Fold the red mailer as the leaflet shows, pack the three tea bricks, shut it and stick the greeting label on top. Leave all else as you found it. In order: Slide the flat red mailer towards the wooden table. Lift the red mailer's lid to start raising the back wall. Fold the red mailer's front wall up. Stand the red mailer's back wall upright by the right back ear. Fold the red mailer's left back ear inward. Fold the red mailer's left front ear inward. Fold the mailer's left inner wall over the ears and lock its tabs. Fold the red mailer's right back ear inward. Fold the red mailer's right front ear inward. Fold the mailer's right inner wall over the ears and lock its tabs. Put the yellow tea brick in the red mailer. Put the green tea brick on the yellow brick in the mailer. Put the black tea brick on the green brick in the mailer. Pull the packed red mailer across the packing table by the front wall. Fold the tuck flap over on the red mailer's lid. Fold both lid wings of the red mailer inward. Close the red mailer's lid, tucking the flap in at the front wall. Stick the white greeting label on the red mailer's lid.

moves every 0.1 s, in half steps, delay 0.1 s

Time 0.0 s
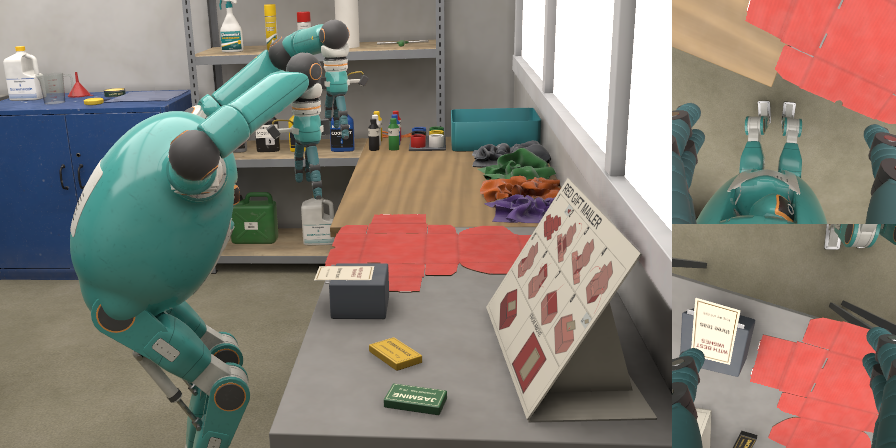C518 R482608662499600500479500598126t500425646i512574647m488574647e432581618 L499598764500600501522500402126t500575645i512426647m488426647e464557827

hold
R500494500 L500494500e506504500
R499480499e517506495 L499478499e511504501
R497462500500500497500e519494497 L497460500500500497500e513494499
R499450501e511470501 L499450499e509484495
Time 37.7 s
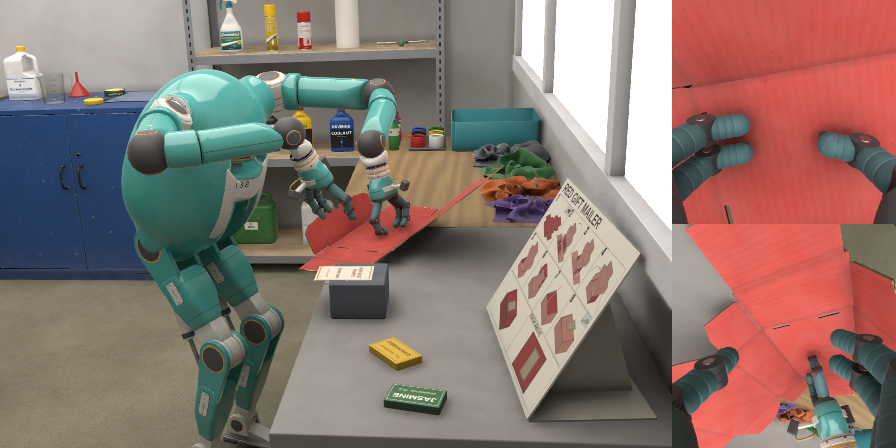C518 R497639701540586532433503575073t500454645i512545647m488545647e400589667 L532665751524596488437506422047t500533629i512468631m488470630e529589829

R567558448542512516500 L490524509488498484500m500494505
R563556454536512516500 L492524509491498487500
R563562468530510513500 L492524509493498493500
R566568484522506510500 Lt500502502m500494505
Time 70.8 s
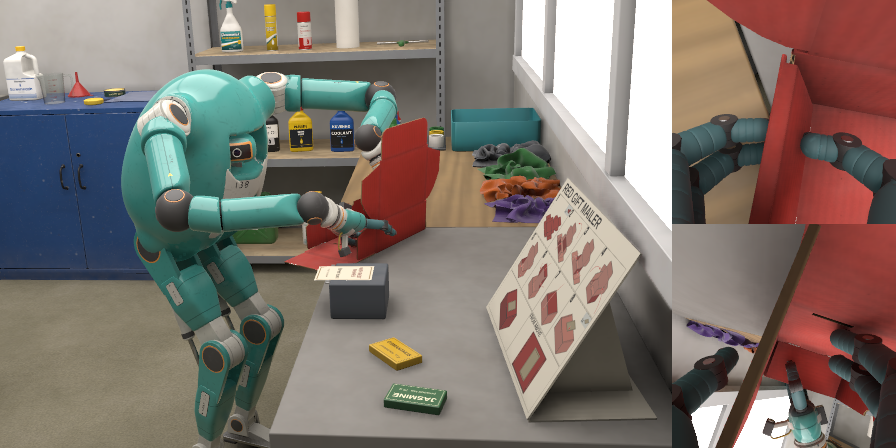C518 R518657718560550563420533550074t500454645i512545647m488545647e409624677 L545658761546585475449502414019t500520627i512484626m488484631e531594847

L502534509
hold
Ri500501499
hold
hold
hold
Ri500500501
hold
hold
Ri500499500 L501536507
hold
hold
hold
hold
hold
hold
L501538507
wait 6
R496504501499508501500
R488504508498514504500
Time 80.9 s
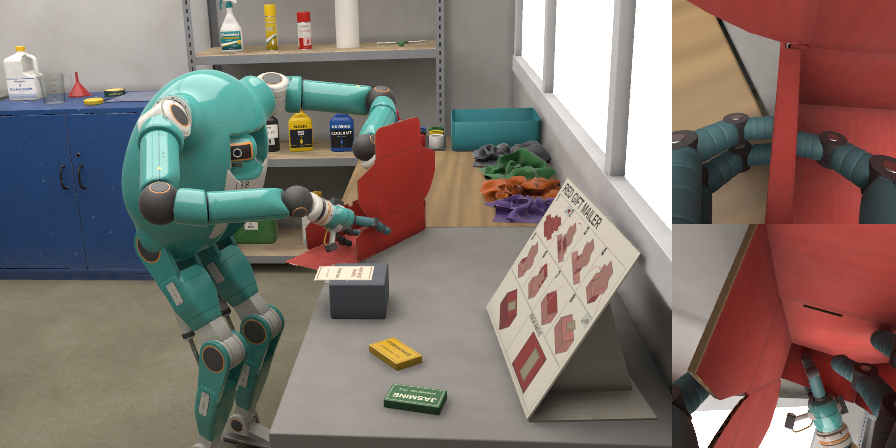C518 R514655713570551550430534562095t500451646i512580639m488547647e399618673 L547662760551580468441505419004t500512629i512490629m488491631e531598849

R432490406490496498500i500483507
R451496436473488500500i500469509
R472502469457480500500t500498499i500480508m500496499
R486506491450474501500t500503500i500481505m500488489
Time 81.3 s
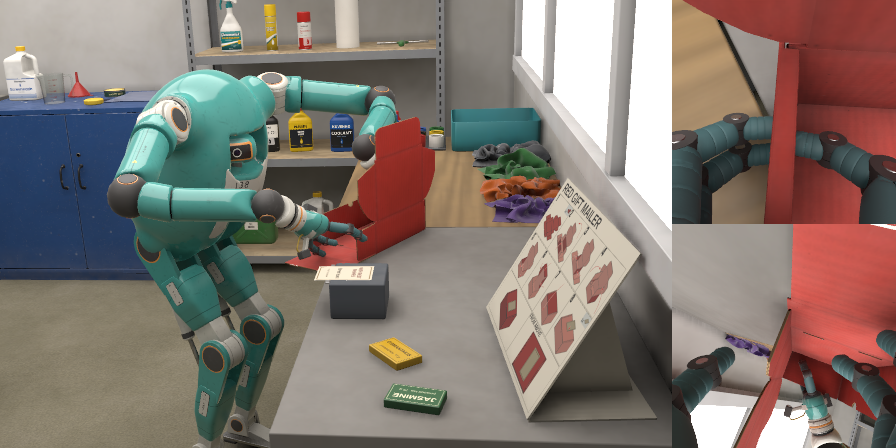C518 R499653695569555547428542556092t500451646i512572642m488548647e385612671 L547662760552580468441506419004t500512629i512490629m488491631e531598849

R493506498450472501500t500503500i500483502m500488488
R494508500452472503500i500486501m500488486
R493508501453472504500t500504498i500488498m500497493
R493506501454468506500t500506495i500488491m500497495
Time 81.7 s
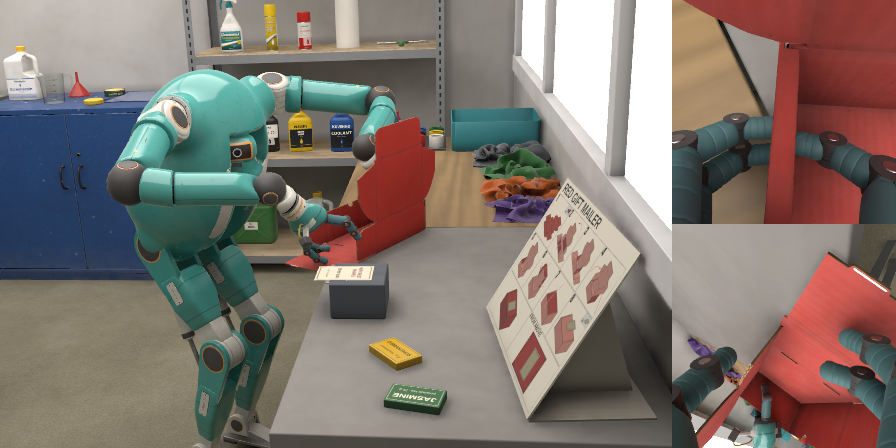C518 R496655694560572536420556521072t500453646i512549647m488534635e387605669 L547662760552580468441506419004t500512629i512490629m488491631e531598849

R493506498457466509500t500507492i500488487m500499498
R494508500458466510500t500509489i500489486
R493508501458464510500t500510488i500496493
R494508503461462513500t500503495i500497496
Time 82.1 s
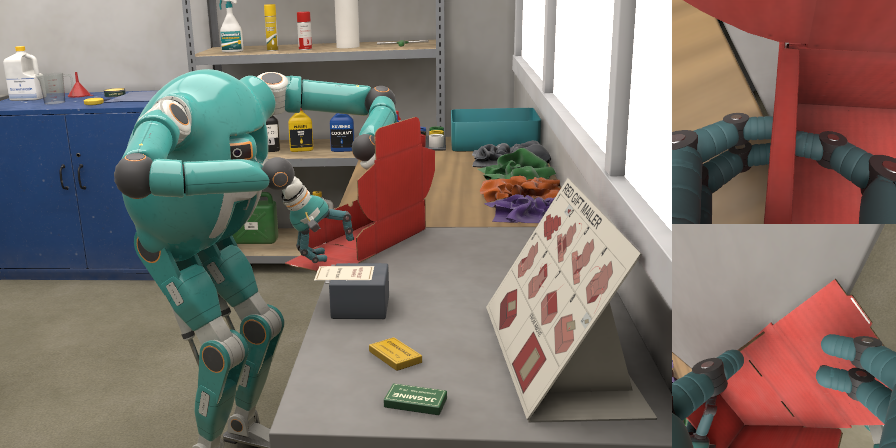C518 R494656694548585523417552482054t500461638i512534635m488531630e392601668 L547662760552580468441506419004t500512629i512490629m488491631e531598849

R496508501462462515500t500500497
R494508500464460516500t500500498
R495508497466460519500t500502497
R503510489472460523500t500503502i500498499m500497500
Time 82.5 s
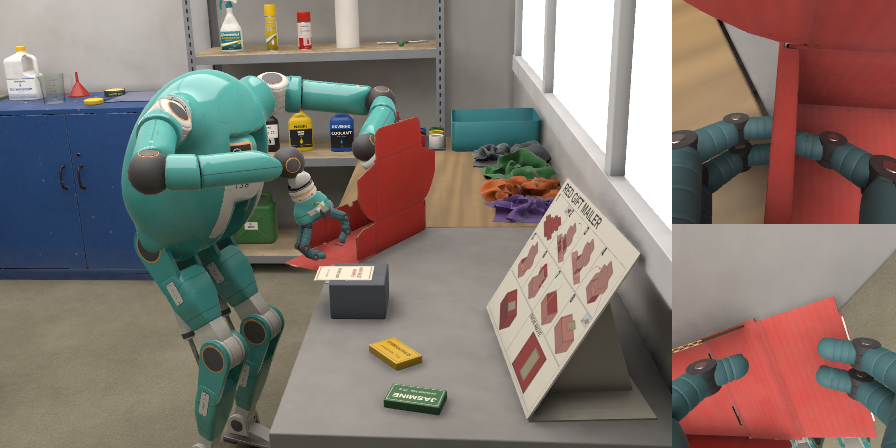C518 R492657694534594509424533444049t500465631i512531631m488531630e399600668 L547662760552580468441506419004t500512629i512490629m488491631e531598849

R514514474476460524500t500500501i500500499m500500501
R538518447489472523500t500502500i500498499m500498499
R558520427500486521500t500501498i500501500m500501500
R569518460503494516500
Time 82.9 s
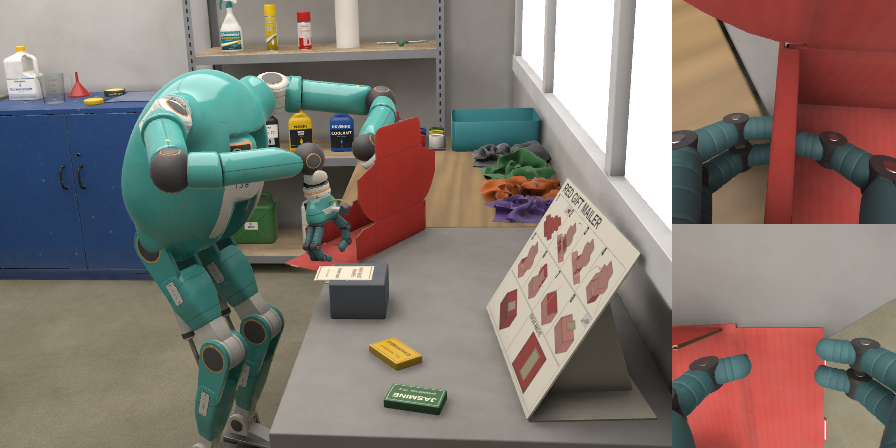C518 R495660687517599501439511421046t500467631i512530630m488530631e412600670 L547662760552580468441506419004t500512629i512490629m488491631e531598849

R567516515
R524510545499500499500
R469506549496500493500
R451504544489500485500
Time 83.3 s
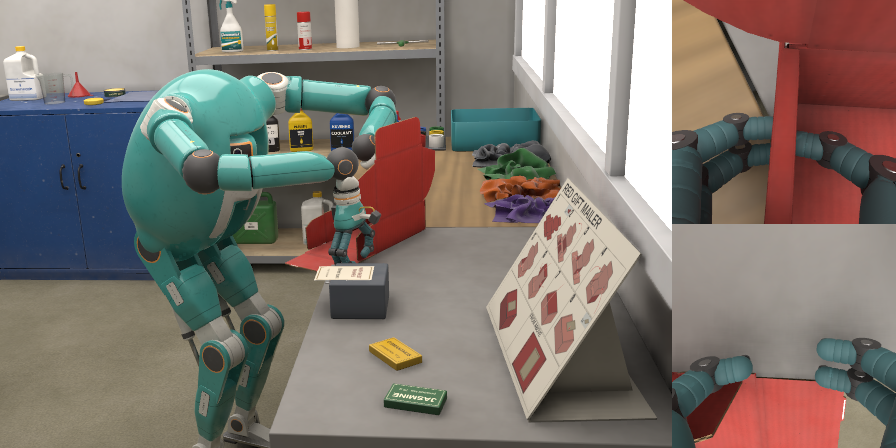C518 R505663687510599502441508419045t500468629i512531630m488530630e425603675 L547662760551580468441506419004t500512629i512490629m488491631e531598849

R468502545483500478500
R487502549480500475500t500499500 L503528503
R501500552479498473500
R517500555480498472500
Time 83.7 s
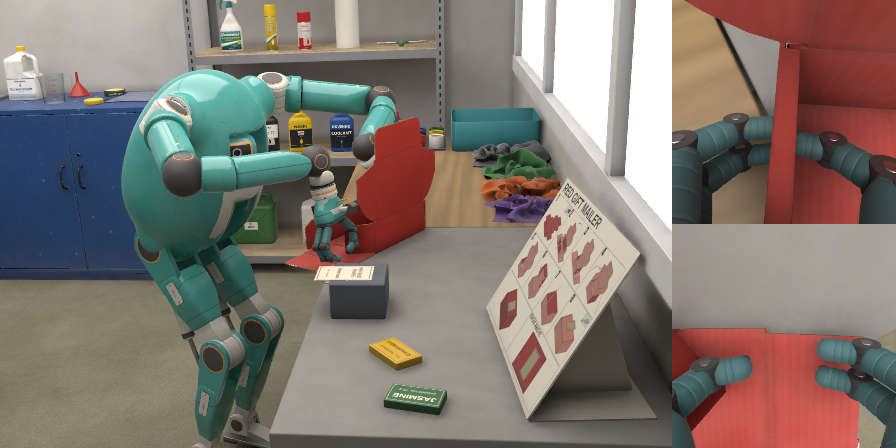C518 R498663697525596491442507419045t500468629i512531630m488530630e415603672 L547662760551580468441506420004t500512629i512490629m488491631e531598849

R531500558482500473500
R548500554481500476500
R564498545484500479500
R564498529484500482500e555516529
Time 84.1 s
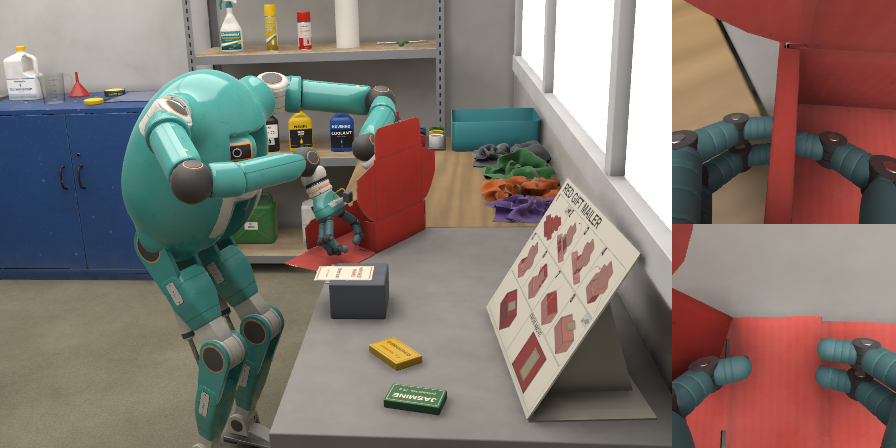C518 R504662709543587477444506418046t500468629i512531630m488530630e421609675 L547662760551580468441506420004t500512629i512490629m488491631e531598849

R555498513485500484500
R503500500500500500500
R438504491519500524500
R405504475528500534500
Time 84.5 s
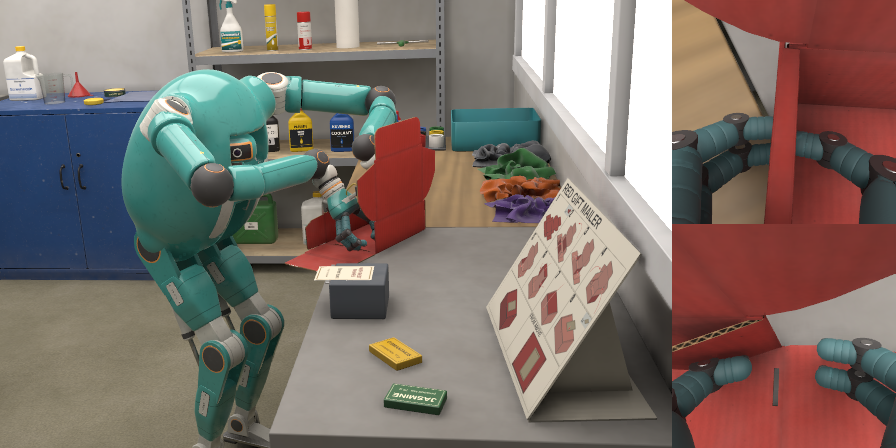C518 R513661713550581471444505417046t500468629i512531630m488530630e428611679 L547662760551580468441506420004t500512629i512490629m488491631e531598849

R401506468531500537500
R403506458528500537500
R402504451525500534500
R396504459521500527500
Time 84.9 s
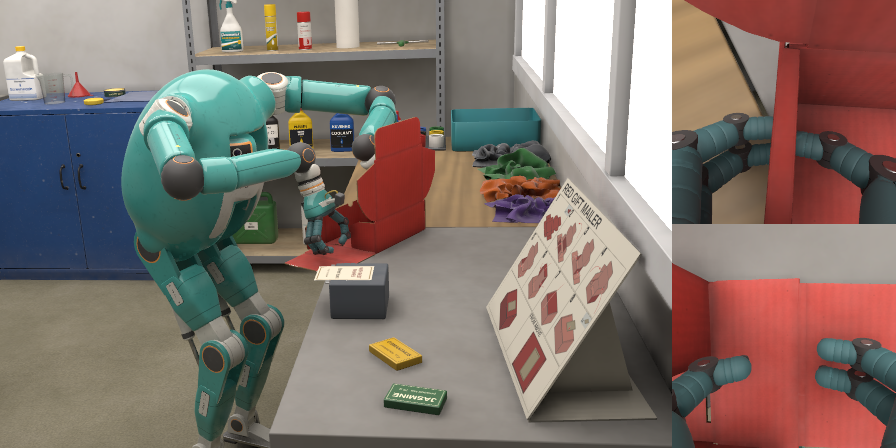C518 R491662707527596489442507419046t500468629i512531630m488530630e413604671 L547662760551580468441506420004t500512629i512490629m488491631e531598849

R392504478515500519500
R402504513508500512500
R424504550
R471504566503500503500
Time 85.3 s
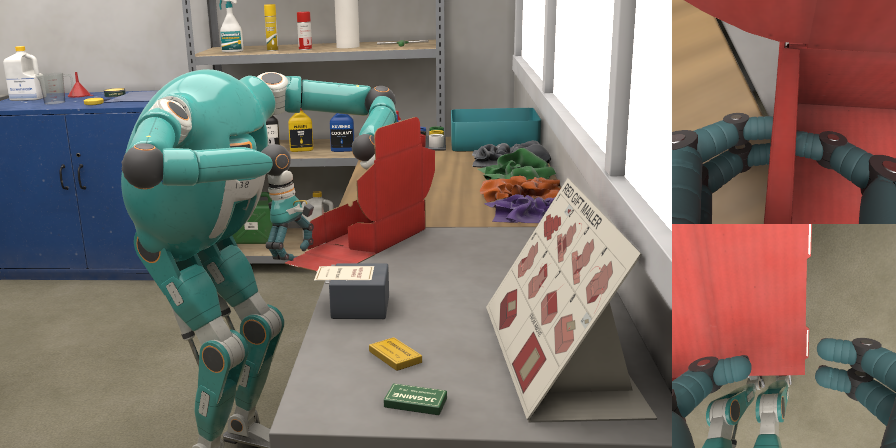C518 R468662703513599500441508419046t500468629i512531630m488530630e395596667 L547662760552580468441506420004t500512629i512490629m488491631e531598849

R520504565
R555502523
R568500477e546508507
R576500465
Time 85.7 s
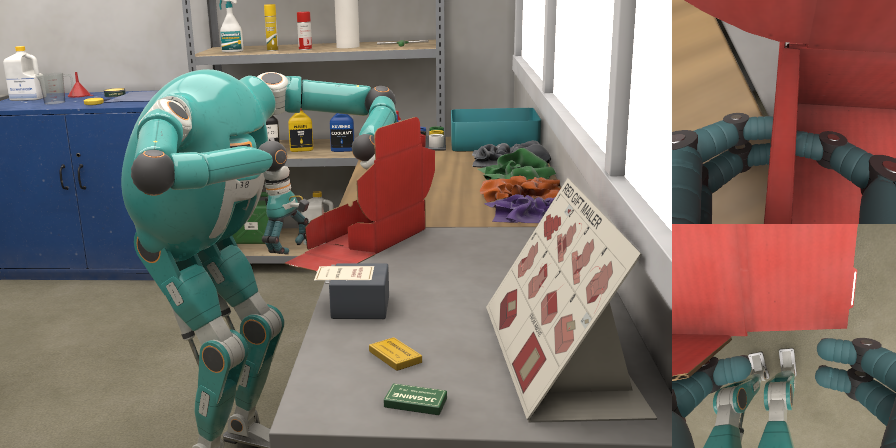C518 R469663714512599501441508419046t500468629i512531630m488530630e401601668 L547662760551580468441506420004t500512629i512490629m488491631e531598849

R583500476
R585502505500498500500t500501500
R580502530499492499500
R566502553499484501500
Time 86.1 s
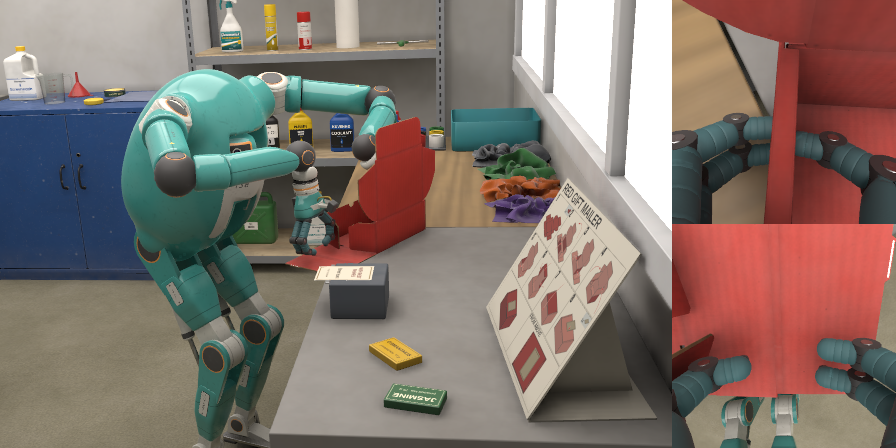C518 R485663711512599502442508419046t500468629i512531630m488530630e414603671 L547662760552580469441506419004t500512629i512490629m488491631e531598849

R550502568500476503500
R527504567503474506500
R508504560507476510500t500499500
R499504538505484509500
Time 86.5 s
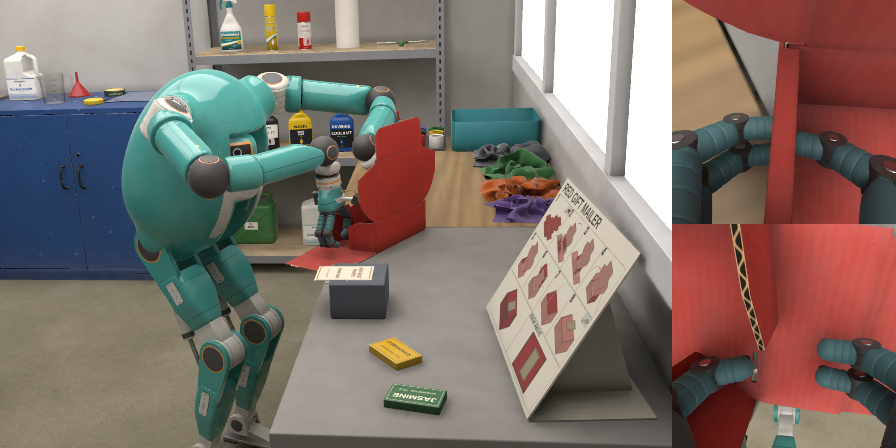C518 R496663724509600504456507411045t500469629i512531630m488530630e429607678 L547662760552580468441506419004t500512629i512490629m488491631e531598849

R499504514
R501502501
hold
R503500497
R498498480497512497500
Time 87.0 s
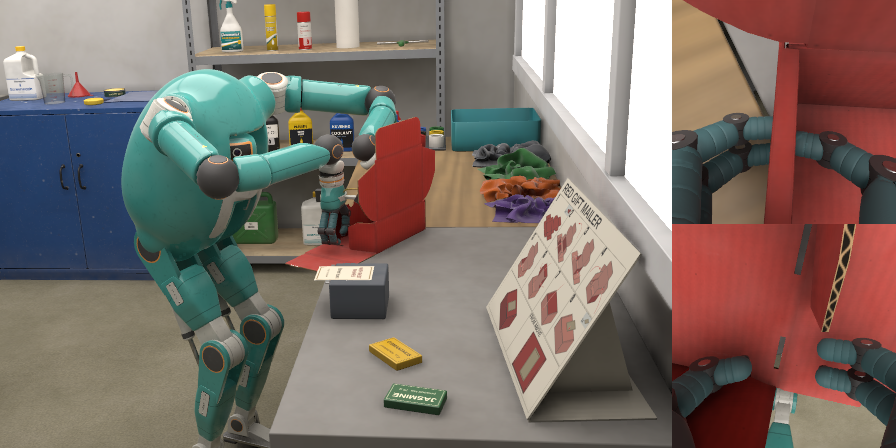C518 R495663729505600506462508408046t500468629i512531630m488530630e432607680 L547662760552580468441506419004t500512629i512490629m488491631e531598849

R491494457496526493500
R485496433496530493500
R485502414496528493500
R474504405500520494500
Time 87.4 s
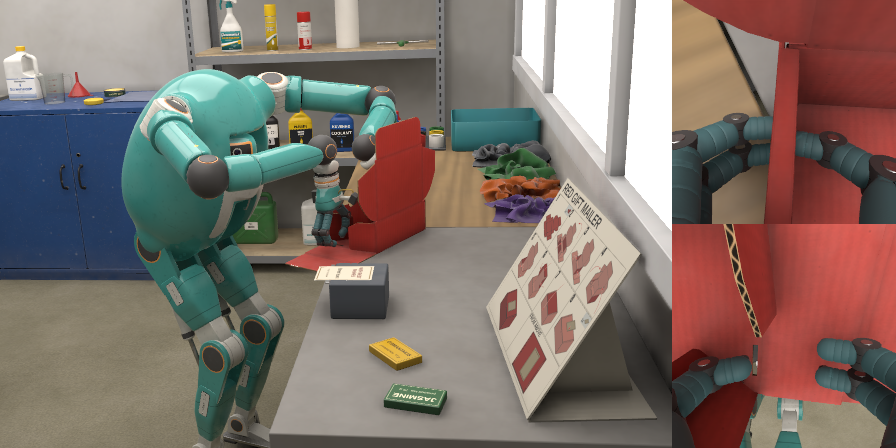C518 R494662720510599503448508415046t500468629i512531630m488530630e426606676 L547662760552580468441506419004t500512629i512490629m488491631e531598849

R457500404504512496500
R455494414512514495500
R464490427519520494500
R472496439523522493500
